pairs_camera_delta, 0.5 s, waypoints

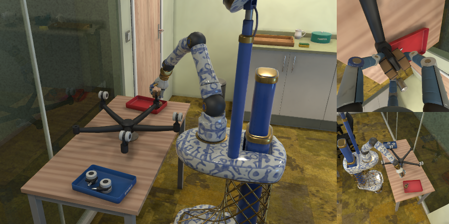R -70 -110 2069, -28 67 69, -25 -74 62, 43, tips 0 -29 145, 27 16 146, -24 14 146. Base. Camera 967, 1 -90 -44

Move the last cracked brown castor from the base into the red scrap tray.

position x=+1 y=-22 z=-11 grip=-15 thumb thumb_x=+0 thumb_y=+28 thumb_z=-14 index index_x=-35 index_y=-21 index_z=-22 middle middle_x=+35 middle_y=-21 middle_z=-23 | base forward=+0 left=+0 turn_left=+0.0
